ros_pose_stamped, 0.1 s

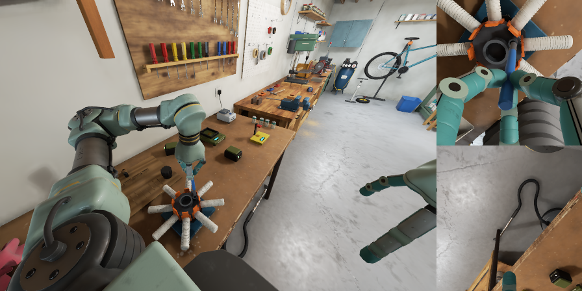R 365 -116 374, 0 0 -100, 0 100 0, 142, tips 0 -82 147, 71 41 147, -71 41 147. L 322 353 243, -1 8 -100, 94 -35 -4, 5, tips 0 9 145, 9 -6 146, -9 -5 146. Base. Head 38 36. Camera 95 55 632, 64 50 -59, 61 -79 0
right_pose: {position: {x: 0.3653, y: -0.1156, z: 0.3742}, orientation: {x: -0.001, y: -1.000, z: 0.000, w: 0.002}}
right_gripper: {position: 0.1421}
right_thumb: {thumb_x: 0.0000, thumb_y: -0.0818, thumb_z: 0.1467}
right_index: {index_x: 0.0707, index_y: 0.0408, index_z: 0.1467}
right_middle: {middle_x: -0.0707, middle_y: 0.0408, middle_z: 0.1467}
left_pose: {position: {x: 0.3222, y: 0.3531, z: 0.2425}, orientation: {x: -0.821, y: -0.570, z: -0.018, w: 0.036}}
left_gripper: {position: 0.0046}
left_thumb: {thumb_x: 0.0000, thumb_y: 0.0094, thumb_z: 0.1449}
left_index: {index_x: 0.0094, index_y: -0.0061, index_z: 0.1458}
left_middle: {middle_x: -0.0088, middle_y: -0.0053, middle_z: 0.1456}
base: {forward: 0.0000, left: 0.0000, turn_left: 0.000}
head: {pan: 0.661, tilt: 0.630}

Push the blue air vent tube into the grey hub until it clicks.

right_pose: {position: {x: 0.3652, y: -0.1154, z: 0.3743}, orientation: {x: -0.001, y: -1.000, z: 0.000, w: 0.001}}
left_pose: {position: {x: 0.3210, y: 0.3538, z: 0.2380}, orientation: {x: -0.818, y: -0.573, z: -0.013, w: 0.036}}
left_gripper: {position: 0.0408}
left_thumb: {thumb_x: 0.0000, thumb_y: -0.0196, thumb_z: 0.1228}
left_index: {index_x: -0.0286, index_y: 0.0165, index_z: 0.1059}
left_middle: {middle_x: 0.0290, middle_y: 0.0149, middle_z: 0.1075}
base: {forward: -0.0002, left: 0.0000, turn_left: 0.000}
